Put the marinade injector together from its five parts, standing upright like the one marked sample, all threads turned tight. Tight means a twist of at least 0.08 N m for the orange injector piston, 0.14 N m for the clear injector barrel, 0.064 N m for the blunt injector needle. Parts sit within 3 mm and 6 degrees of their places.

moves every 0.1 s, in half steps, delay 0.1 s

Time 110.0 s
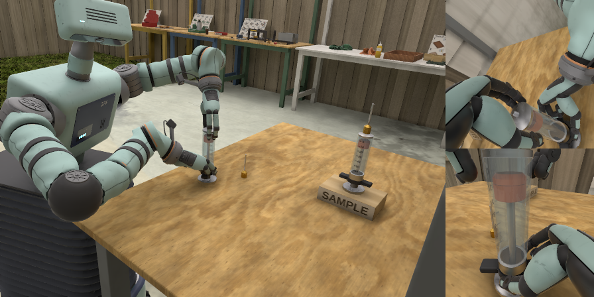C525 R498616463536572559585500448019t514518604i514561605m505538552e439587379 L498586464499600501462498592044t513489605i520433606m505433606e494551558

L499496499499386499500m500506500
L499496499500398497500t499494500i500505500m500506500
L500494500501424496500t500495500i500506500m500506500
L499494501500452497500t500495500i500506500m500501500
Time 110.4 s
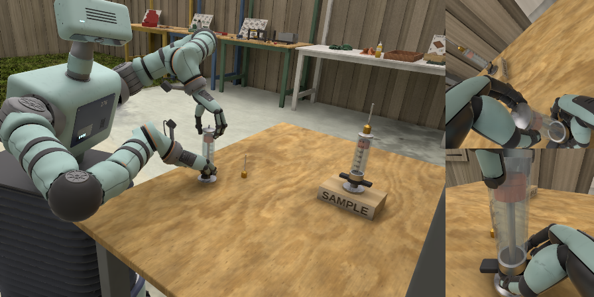C525 R498616463536572560585500448019t514518604i514561605m505538552e439587379 L498586464499600500406499535034t513484605i520437606m505438606e488533546

L499496504500478497500t501499500i500501500m500502499
Lt501492498i500503499m500505498
Lt502485496i499507498m500509497
L499496501500500500500t502479494i499511497m499511496
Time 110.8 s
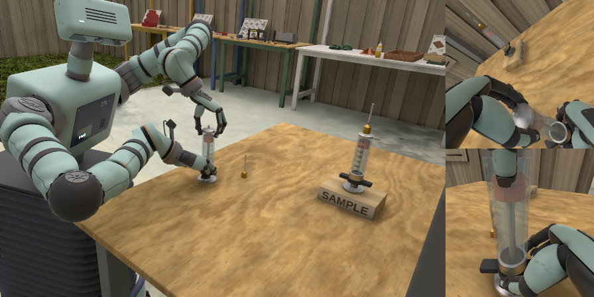C525 R498616463536572559585500448019t514518604i514561605m505538552e439587379 L498586464500600500401500514031t512483605i520439606m506439606e485528541

L499496501500506500500
L499496501500524500500t502480494i498511497m499511496
L499496501500548500500
L499496501500580500500
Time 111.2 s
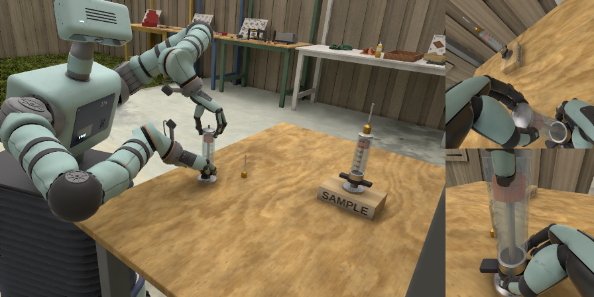C525 R498616463536572560585500448019t514518604i514561605m505538552e439587379 L498586464500600500403500522028t513481604i520440605m505440605e486530543

L497496503499602501500
L499496504499610501500
L500496503500612500500e526594542
L499496501500612500500
